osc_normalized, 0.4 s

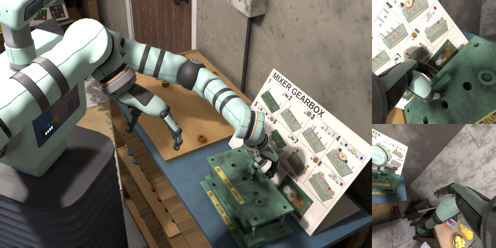R 433 -136 1312, 0 0 -100, 100 0 0, 81, tips 13 -10 103, 18 89 104, 3 90 105. L 602 165 958, -16 -20 -97, -66 -70 26, 36, tips 11 -16 104, 19 -64 105, 5 -64 105. Base. Camera 711 -659 1848, -28 70 -65, 93 37 0

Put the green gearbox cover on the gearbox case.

[0.000, 0.000, 0.000, 0.000, 0.000, 0.000, -1.00, 0.000, 0.000, 0.000, 0.000, 0.000, 0.000, 0.000, 0.000, 0.000, -0.002, -0.002, -0.037, 0.000, 0.000, 0.000, 0.48, 0.000, 0.000, 0.000, 0.000, 0.000, 0.000, 0.000, 0.000, 0.000, 0.000, 0.000, 0.000]
